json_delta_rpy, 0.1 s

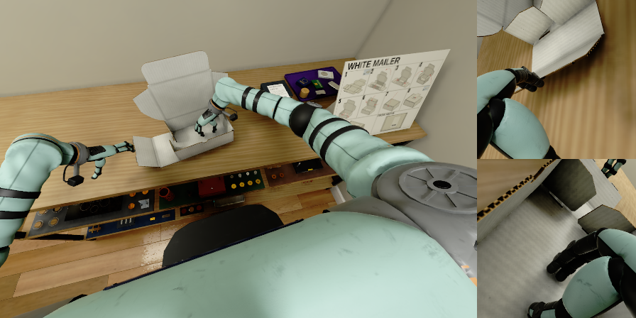R 525 -30 865, 0 0 -100, -4 100 0, 35, tips 13 15 104, 18 62 106, 4 63 106. L 446 306 908, 1 18 -98, -63 77 13, 81, tips 13 31 89, 15 -106 92, 3 -111 91. Base. Head -17 58. Camera 87 -18 1416, 44 -16 -88, -30 -95 2

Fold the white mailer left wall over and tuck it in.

{"right": {"grip": 0.51, "middle": {"middle_x": 0.1, "middle_y": 1.4, "middle_z": -0.4}}, "left": {"position": {"x": 1.6, "y": -8.8, "z": 4.7}, "index": {"index_x": 1.1, "index_y": -1.3, "index_z": -1.4}}}
